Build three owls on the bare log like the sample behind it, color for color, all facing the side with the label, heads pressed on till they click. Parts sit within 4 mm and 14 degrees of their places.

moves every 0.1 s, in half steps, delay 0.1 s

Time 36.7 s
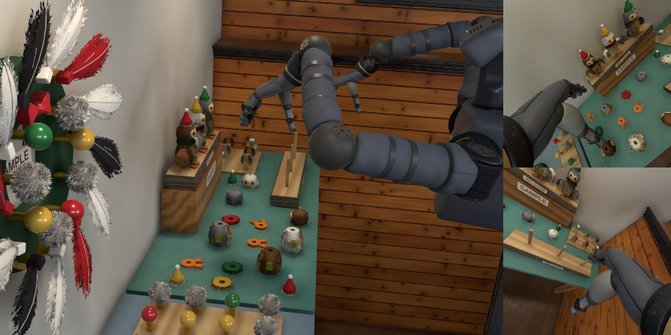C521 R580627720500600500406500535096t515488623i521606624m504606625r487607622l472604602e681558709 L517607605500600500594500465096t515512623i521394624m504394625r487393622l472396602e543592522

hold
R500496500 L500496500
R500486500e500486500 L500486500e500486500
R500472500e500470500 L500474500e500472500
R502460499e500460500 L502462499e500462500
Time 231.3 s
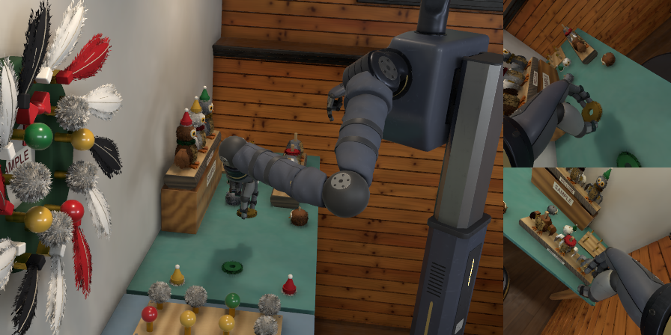C521 R581639733500600500400500497014t514526625i515568625m506543574r490541566l479539559e684583745 L507663605500600500475500403034t515481624i524431625m506432625r490458556l478458551e547617524

L533478614502510499500
L531478615502508499500e428526566
L531480615502508499500e437542584
L532480616503510501500e446552600
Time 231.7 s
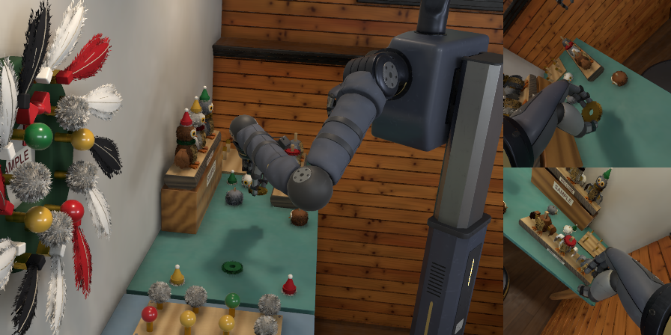C521 R581639733500600500400500497014t514526625i515568625m506543574r490541566l479539559e684583745 L513659626500600499469499405034t515481624i524431625m506432625r490458556l478458551e534620533

L532482616503510501500e455554611
L532482616502510499500e465550622
L534484616502510499500e474542627
L534486616502510499500e481534629
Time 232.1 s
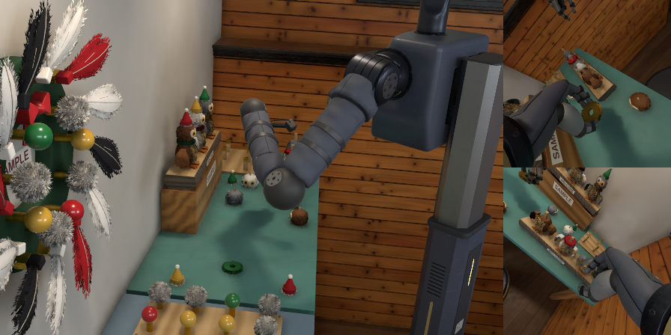C521 R581639733500600500400500497014t514526625i515568625m506543574r490541566l479539559e684583745 L520655651500600500462500407034t515481624i524431625m506432625r490458556l478458551e524631557

L534486616502510499500
L534486616503510501500
L534488616501510502500
L534488616500510500500
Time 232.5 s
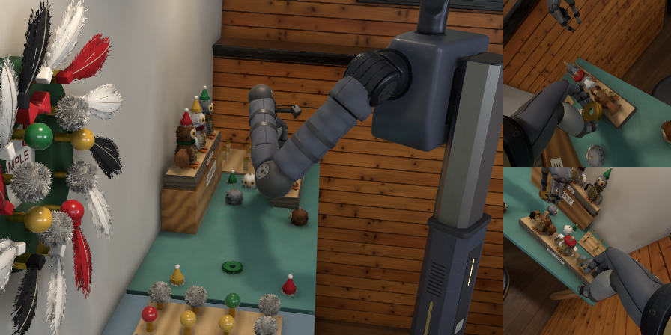C521 R581639733500600500400500497014t514526625i515568625m506543574r490541566l479539559e684583745 L528652677500600500455500411034t515481624i524431625m506432625r490458556l478458551e520636585

L534490616502510499500
L534492616503510501500
L534492616503510501500e511466606
L533494614502510499500e508454600
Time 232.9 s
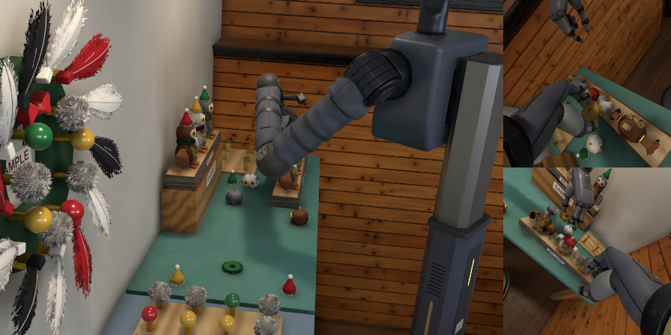C521 R581639733500600500400500497014t514526625i515568625m506543574r490541566l479539559e684583745 L535650703500600500448500415034t515481624i524431625m506432625r490458556l478458551e522633612

L531496615502510499500
L531500615502510499500
L534504611502510499500e530438596
L532508606502508499500e523422588
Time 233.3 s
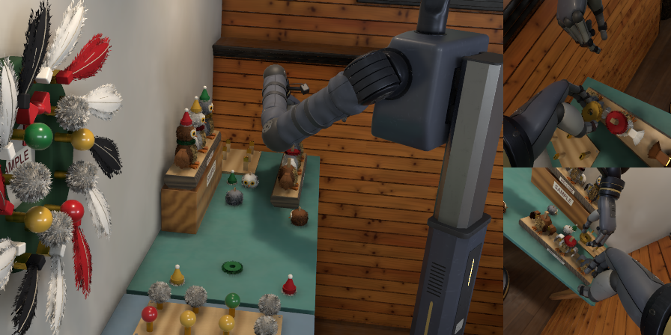C521 R581639733500600500400500497014t514526625i515568625m506543574r490541566l479539559e684583745 L544649731500600499440499420034t515481624i524431625m506432625r490458556l478458551e528618640

L520514580503506501500e521434567
L510518552e522458543
L503514524504500498500e512480519
L500504506
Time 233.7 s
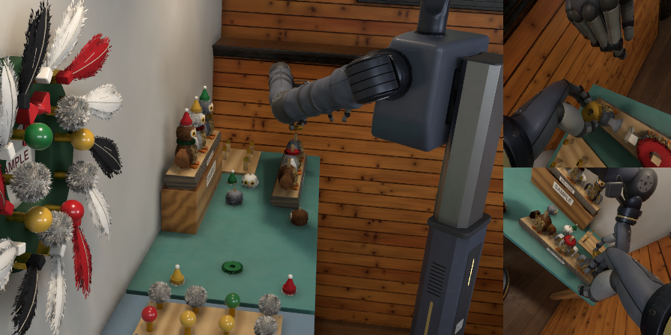C521 R581639733500600500400500497014t514526625i515568625m506543574r490541566l479539559e684583745 L548652747499600499437499422034t515480624i524431625m506432625r490458556l478458551e532607651

Lt501492499i500504499m500504498
hold
hold
Lm500504499
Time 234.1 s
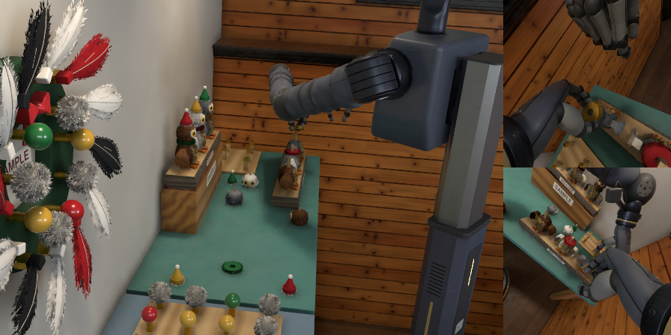C521 R581639733500600500400500497014t514526625i515568625m506543574r490541566l479539559e684583745 L548652747500600500437500422035t515481624i524431625m506432625r490458556l478458551e532607651

L500502500
L500506500
L500510500e496496502
L500512500e494494500
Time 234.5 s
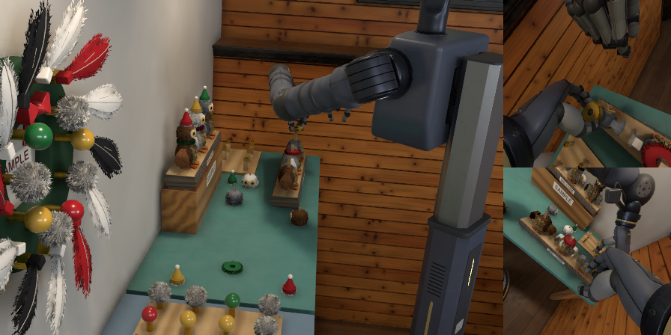C521 R581639733500600500400500497014t514526625i515568625m506543574r490541566l479539559e684583745 L548653747500600501437500422035t515481624i524431625m506432625r490458556l478458551e532607651

L498510501e496496500
L500510500e498498501
L502510499e497498499
L502510499e497496499
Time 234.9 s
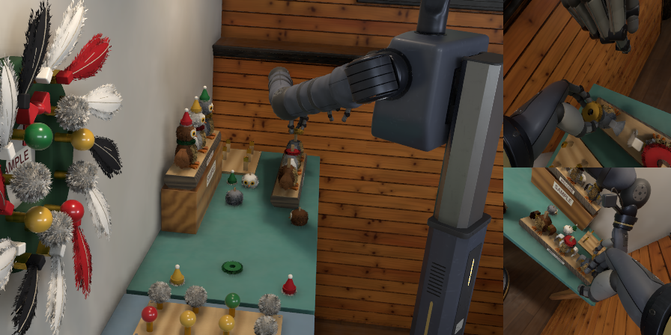C521 R581639733500600500400500497014t514526625i515568625m506543574r490541566l479539559e684583745 L548656747500600500437500422035t515481624i524431625m506432625r490458556l478458551e531606651

L500510500e498496501
L497510499e498496501
L500512500e498498501
L500510500e498496501
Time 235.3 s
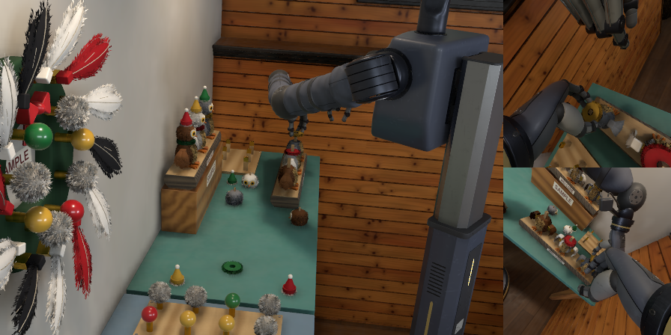C521 R581639733500600500400500497014t514526625i515568625m506543574r490541566l479539559e684583745 L548658747500600500437500422035t515481624i524431625m506432625r490458556l478458551e531606651

L500510500e498496501
L500510500e498496501
L499512498e500500500
L499510498e500498500
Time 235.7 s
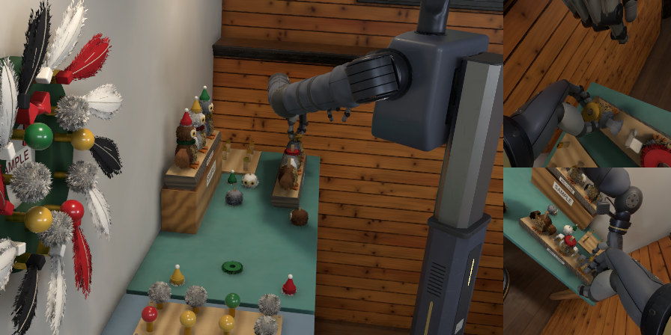C521 R581639733500600500400500497014t514526625i515568625m506543574r490541566l479539559e684583745 L548660747500600501437500422035t515481624i524431625m506432625r490458556l478458551e530605652

L500512500e500496500
L500510500e499496503
L502508499e500498500
L500504500
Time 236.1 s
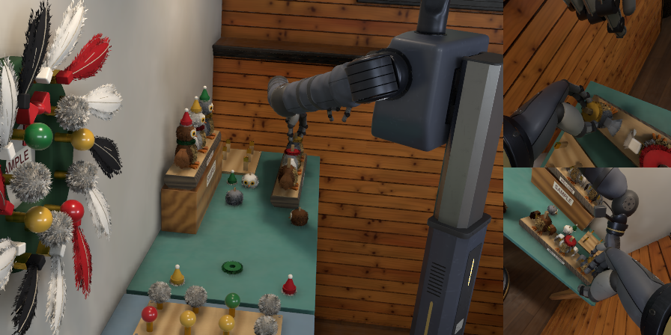C521 R581639733500600500400500497014t514526625i515568625m506543574r490541566l479539559e684583745 L548663747500600501437500422035t515481624i524431625m506432625r490458556l478458551e530604652

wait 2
Lt500493499m500504499
Lt500497500i500501500m500501500
Lt500501500i500499500m500499500
Lt500502500i500498500m500498500
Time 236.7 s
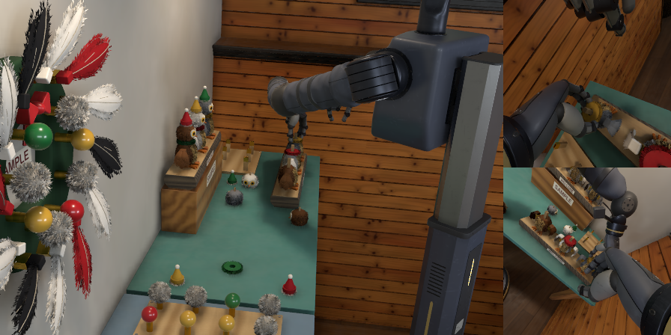C521 R581639733500600500400500497014t514526625i515568625m506543574r490541566l479539559e684583745 L548663747500600501437500422038t515483625i524429625m506431625r490458556l478458551e531604652

Lt500503500i500497500m500497500
Lt500504500i500496500m500496500
Li500494500m500493500r500501504l500501501
Lt500501500m500494500l501502505
Lt500499500i499497500m500496500r500503504l500501504
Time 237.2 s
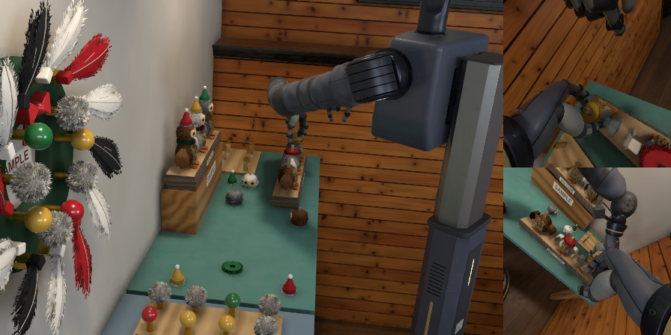C521 R581639733500600500400500497014t514526625i515568625m506543574r490541566l479539559e684583745 L548663747500600501437500422046t515486625i524425625m506426625r490458557l478458551e531604652

Lr500501505l501502504
Ll501502503
Lt500499500r500499503l501501503
Lr500500502
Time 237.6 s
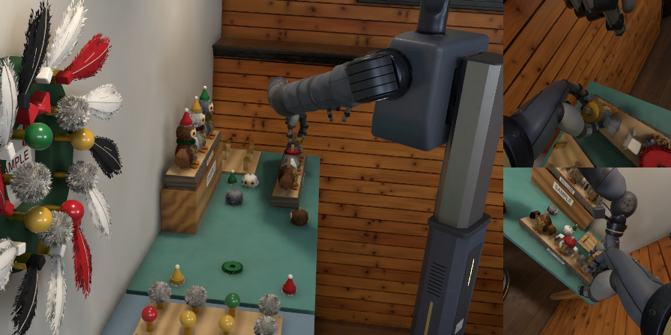C521 R581639733500600500400500497014t514526625i515568625m506543574r490541566l479539559e684583745 L548663747500600501437500422048t515485625i523422625m506422625r490460563l479461557e531604652

Lr500500502
Ll500500501
hold
Le506510498
Le512520497
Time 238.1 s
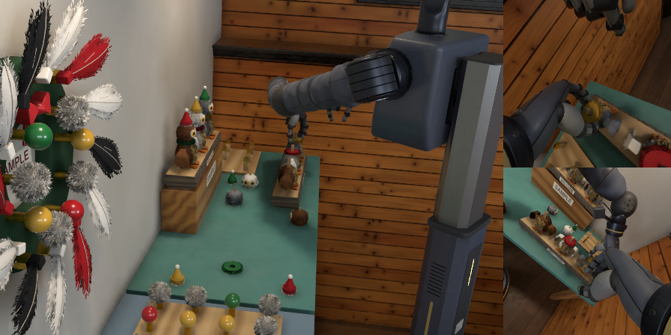C521 R581639733500600500400500497014t514526625i515568625m506543574r490541566l479539559e684583745 L548663747500600501437500422048t515485625i523422625m506422625r490460566l479461559e531604652

L502500499e516524498
Le519524499
Le522522500
Le523520499
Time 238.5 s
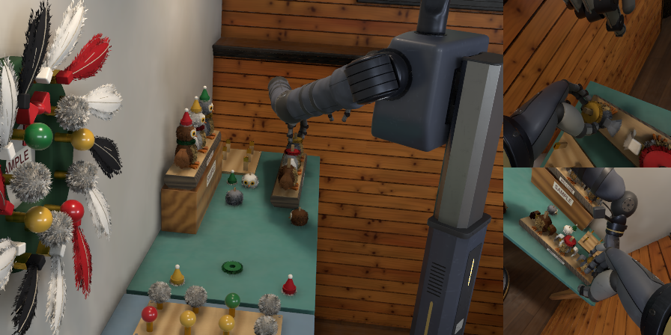C521 R581639733500600500400500497014t514526625i515568625m506543574r490541566l479539559e684583745 L548663747500600501437501422048t515485625i523422625m506422625r490460566l479461559e534609652

Le522518500
hold
hold
hold
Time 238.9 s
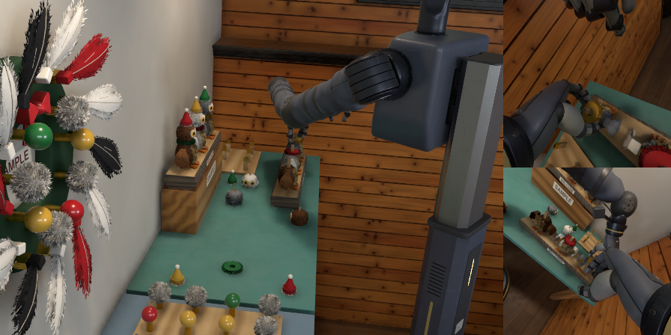C521 R581639733500600500400500497014t514526625i515568625m506543574r490541566l479539559e684583745 L548663747500600500437500422048t515485625i523422625m506422625r490460566l479461559e538613652

L499480498t500502500i500498500m500498500
L498462494e474486493
L493444477500498500500i500498500m500498500e442482474
L485438452500496500500e419486451
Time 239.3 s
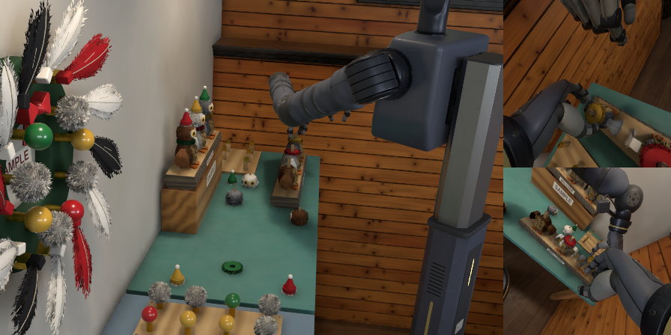C521 R581639733500600500400500497014t514526625i515568625m506543574r490541566l479539559e684583745 L548658746500600501437500422051t515486625i523420625m506420625r490460566l479461559e535611651

L477448421499494498500e413502425
L471462397499490498500
L469476385499488498500
L468484384499490498500e450532393
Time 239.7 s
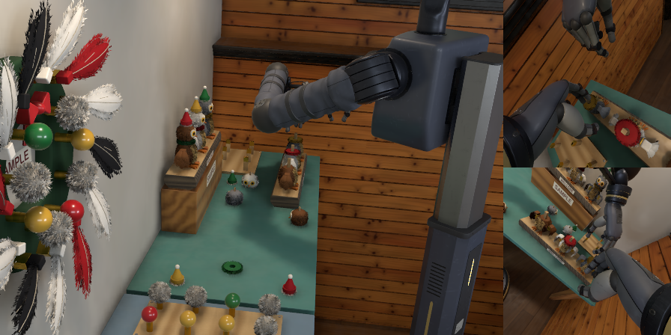C521 R581639733500600500400500497014t514526625i515568625m506543574r490541566l479539559e684583745 L543647728500600501442501418052t515487625i523420625m506420625r490460566l479461559e518612636

L467492386497490499500e461530393
L467498386497488499500
L464504385498488501500
L463506383500490500500
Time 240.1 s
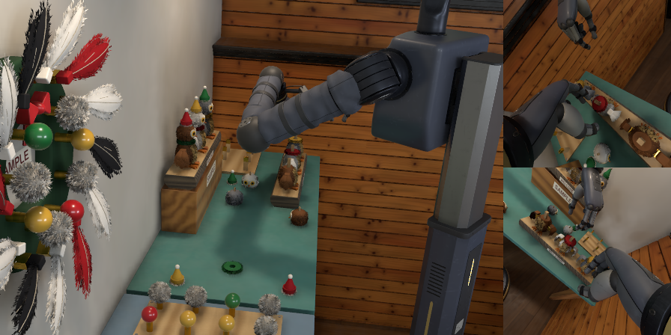C521 R581639733500600500400500497014t514526625i515568625m506543574r490541566l479539559e684583745 L536646704500600501449501414052t515487625i523420625m506420625r490460566l479461559e508618612

L466508384499490498500
L466510384497488499500
L467514386498488501500
L467516386498490501500
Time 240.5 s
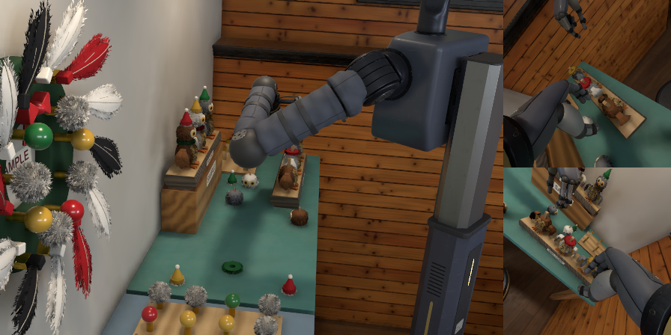C521 R581639733500600500400500497014t514526625i515568625m506543574r490541566l479539559e684583745 L527648675500600501458501409052t515487625i523420625m506420625r490460566l479461559e504616577

L467516388499490498500
L467518388499490498500
L467520388498490501500
L467522388498490501500
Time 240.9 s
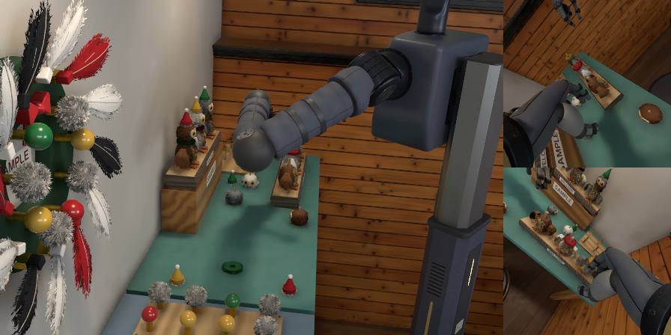C521 R581639733500600500400500497014t514526625i515568625m506543574r490541566l479539559e684583745 L521651653500600501464501407052t515487625i523420625m506420625r490460566l479461559e506608556

L467524388499490498500
L467524388499488498500
L466526389500488500500
L468528390500490500500
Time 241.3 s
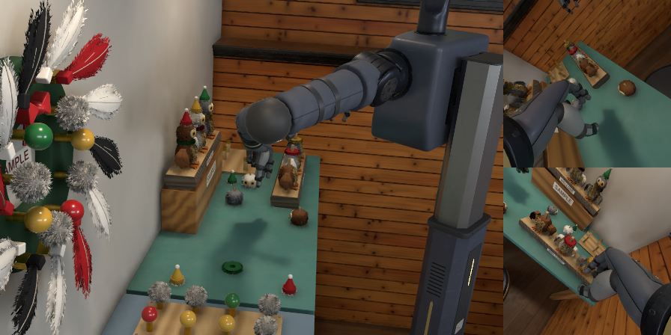C521 R581639733500600500400500497014t514526625i515568625m506543574r490541566l479539559e684583745 L514656629500600501472501404052t515487625i523420625m506420625r490460566l479461559e512584534

L466530391498490501500e523402482
L466532391498490501500
L466534391500490500500
L468538390500490500500
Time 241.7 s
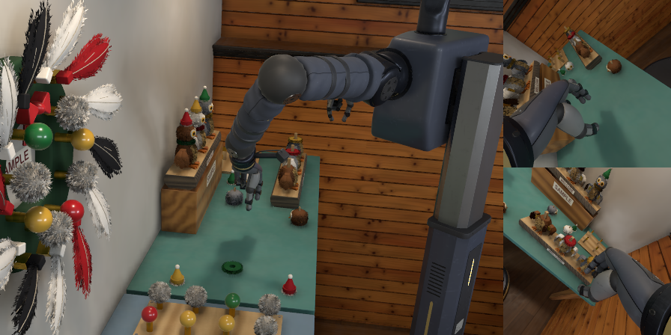C521 R581639733500600500400500497014t514526625i515568625m506543574r490541566l479539559e684583745 L507663605500600500480500402052t515487625i523420625m506420625r490460566l479461559e517561529

L470542394500490500500
L471548397500490500500e525514477
L473554403500492500500e521528478
L479560416499492498500e513538484
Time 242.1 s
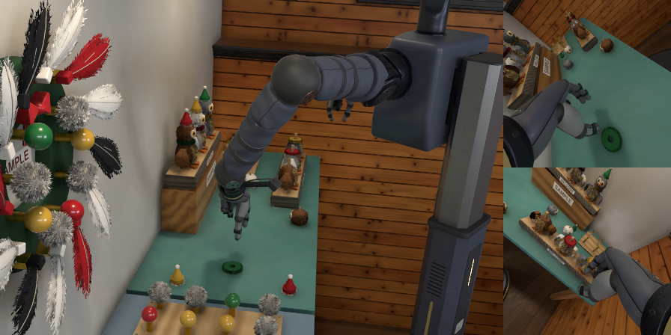C521 R581639733500600500400500497014t514526625i515568625m506543574r490541566l479539559e684583745 L500673582500600501488501401052t515487625i523420625m506420625r490460566l479461559e523560524

L487556443e498538496
L492544471498498501500e491528504
L497524488e494518502
hold
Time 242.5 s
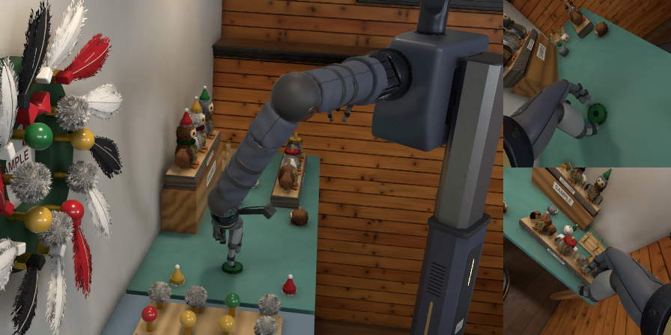C521 R581639733500600500400500497014t514526625i515568625m506543574r490541566l479539559e684583745 L497683571500600500491500400052t515487625i523420625m506420625r490460566l479461559e524568522

hold
hold
L503518501
L501538502
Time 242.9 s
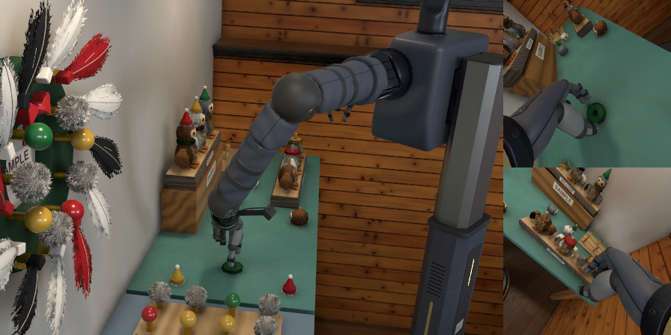C521 R581639733500600500400500497014t514526625i515568625m506543574r490541566l479539559e684583745 L497685571500600500491500400052t515487625i523420625m506420625r490460566l479461559e523570522

L497536503
L498520501
L502508499
hold
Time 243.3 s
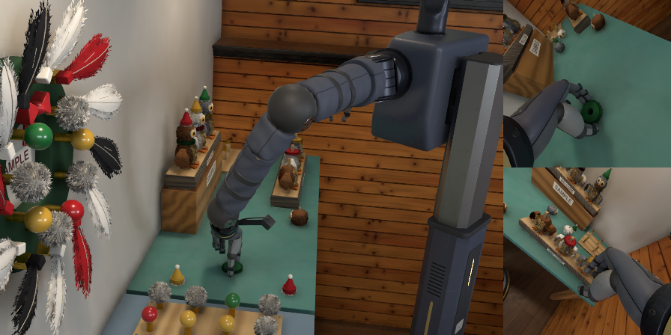C521 R581639733500600500400500497014t514526625i515568625m506543574r490541566l479539559e684583745 L497690572500600500491500400052t515487625i523420625m506420625r490460566l479461559e523574523

hold
hold
Lt501494500i501505500m500505500
hold
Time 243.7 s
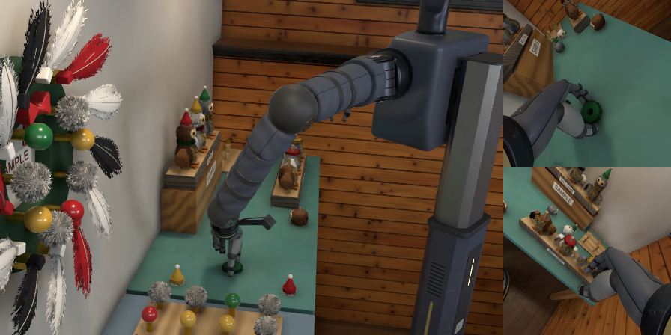C521 R581639733500600500400500497014t514526625i515568625m506543574r490541566l479539559e684583745 L497690572500600500491500400052t515487625i523420625m506420625r490460566l479461559e523574523

Li500505500
Li500505500m500505500
Lt500495500i500505500
Lt500495500i500506500m500505500
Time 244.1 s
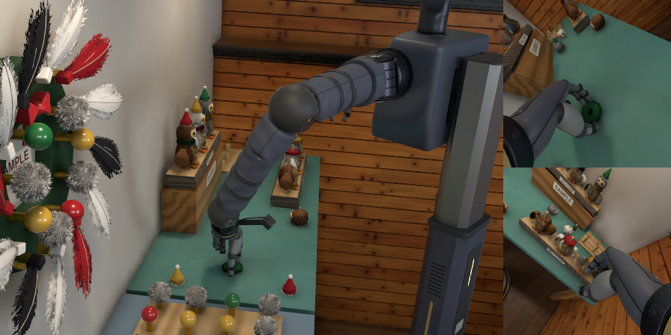C521 R582639733500600500400500497014t514526625i515568625m506543574r490541566l479539559e684583745 L497690572500600500491500400044t515484625i524424626m506427625r490460566l479461559e523574523

Lt500495500i500506500m500505500
Lt500494500i499506500
Lt500498500i499506500m500499500
Li500507500
Li500507500
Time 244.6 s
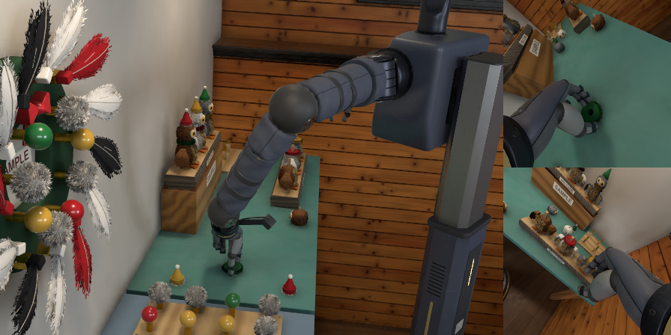C521 R582639733500600500400500497014t514526625i515568625m506543574r490541566l479539559e684583745 L497690572500600500491500400039t514483625i524429626m506430625r490460566l479461559e523574523

Lt501496499i500503499m500501500
Lt501491498i499505498m500503499r500500499
Lt501487498i499507498m500505499r500500497l500499498
Lt501486498i499509498m500506498l501500497
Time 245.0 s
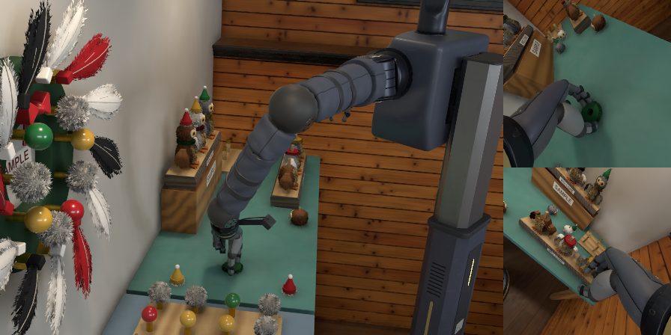C521 R581639733500600500400500497014t514526625i515568625m506543574r490541566l479539559e684583745 L497690572500600501491501400038t515482624i524430626m506429625r490460566l479461559e523574523

Lt501487498r500500497l501499497
Lr500500497l501499497
hold
Lr500500497l500500498
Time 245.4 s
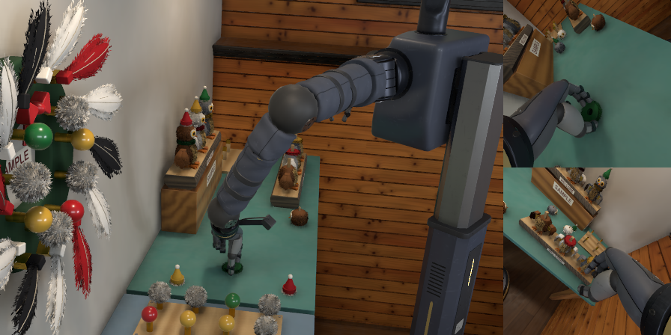C521 R582639733500600500400500497014t514526625i515568625m506543574r490541566l479539559e684583745 L497690572500600500491500400035t515480624i524431625m507431625r490460562l479460556e523574523

L501502497
L501494497r499500497l500500498
L501480502
L505456511t501490499i499506499m500504499r500499498l500499498
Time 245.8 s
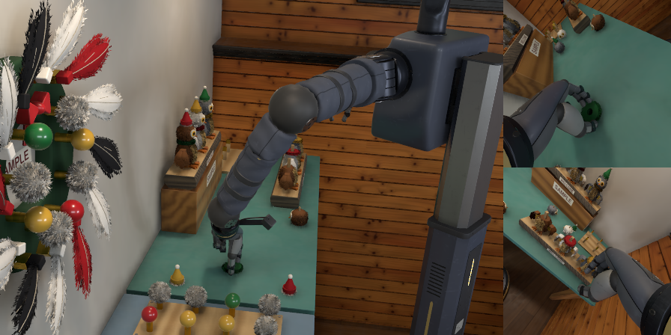C521 R581639733500600500400500497014t514526625i515568625m506543574r490541566l479539559e684583745 L497690571500600500491500400034t515480624i524431625m507431625r490460559l479460553e523574523

L511436526t501492499m500503499
L521424552500498500500l500499499
L529424577500496500500r499499499
L533432592500494500500
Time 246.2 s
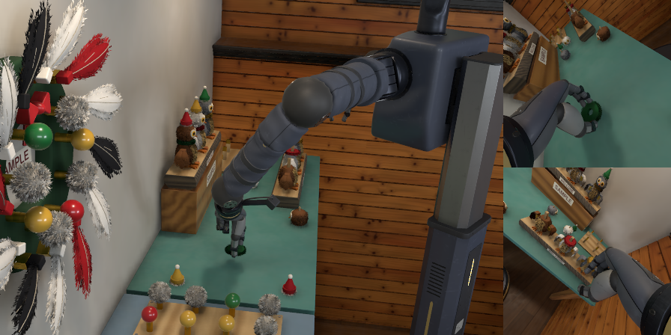C521 R581639733500600500400500497014t514526625i515568625m506543574r490541566l479539559e684583745 L499677577500600500491500400035t514481624i524431626m507431625r490459557l478459551e530568518

L534444599499494498500
L534456594501494497500
L532462589502494499500
L531466587
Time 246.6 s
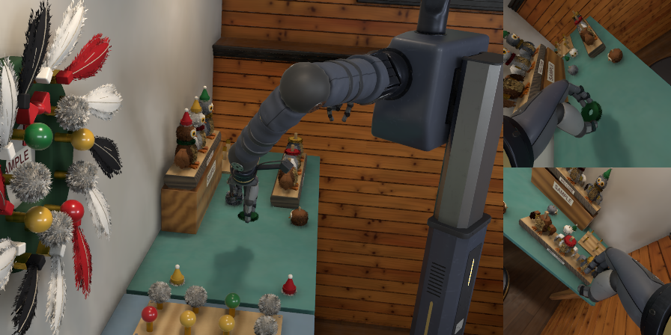C521 R581639733500600500400500497014t514526625i515568625m506543574r490541566l479539559e684583745 L508663600500600500496500400035t514481624i524431626m507431625r490458556l478459551e525562522

L534470588500496500500
L532474590500494500500
L534474599502492499500
L537472606503492501500
